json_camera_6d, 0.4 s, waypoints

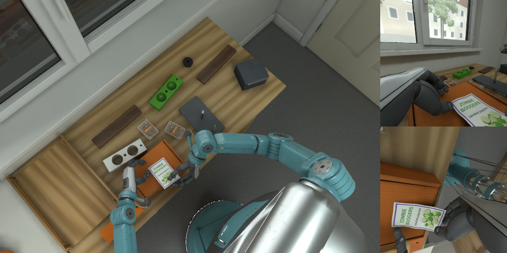R -65 208 1195, -85 50 15, 47 62 63, 17, tips 15 31 124, 20 64 124, 4 62 125. L -178 165 1224, 49 -25 84, 50 86 -4, 24, tips 14 -28 125, 21 -66 126, 4 -68 126. Base. Camera 1319, 4 -31 -95
{"right": {"position": [-0.065, 0.208, 1.195], "rotation": [-0.222, -0.610, 0.761, 0.473, 0.615, 0.631], "gripper": 0.017, "thumb": [0.015, 0.031, 0.124], "index": [0.020, 0.064, 0.124], "middle": [0.004, 0.062, 0.125]}, "left": {"position": [-0.178, 0.165, 1.224], "rotation": [0.715, -0.440, -0.544, 0.502, 0.864, -0.039], "gripper": 0.024, "thumb": [0.014, -0.028, 0.125], "index": [0.021, -0.066, 0.126], "middle": [0.004, -0.068, 0.126]}, "base": [0.000, 0.000, 0.000]}

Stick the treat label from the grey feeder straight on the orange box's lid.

{"right": {"position": [0.014, 0.154, 1.192], "rotation": [-0.221, -0.607, 0.763, 0.476, 0.615, 0.628], "gripper": 0.017, "thumb": [0.015, 0.031, 0.124], "index": [0.019, 0.064, 0.125], "middle": [0.004, 0.062, 0.125]}, "left": {"position": [-0.159, 0.183, 1.210], "rotation": [0.717, -0.439, -0.541, 0.500, 0.865, -0.038], "gripper": 0.025, "thumb": [0.014, -0.027, 0.125], "index": [0.021, -0.066, 0.126], "middle": [0.004, -0.067, 0.126]}, "base": [0.000, 0.000, 0.000]}
